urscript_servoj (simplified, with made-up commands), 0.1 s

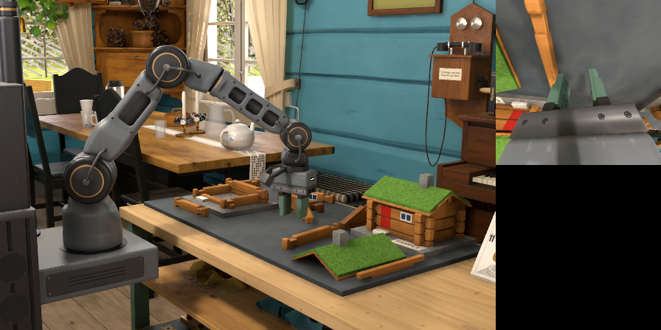R joints 30 29 95 0 56 -51, 476 -243 78, 0 0 -100, -36 93 0, 34. Torso joints 447. Base. Camera -503 -1430 487, 57 80 -19, 82 -58 0
servoj([0.5292, 0.5110, 1.6609, 0.0018, 0.9723, -0.8952])
rq_move(162)
set_torso([0.447])
set_base([0.000, 0.000, 0.0000])

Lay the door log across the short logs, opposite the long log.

servoj([0.6147, 0.5497, 1.6133, -0.0025, 0.9754, -0.8227])
set_base([0.000, 0.000, 0.0002])
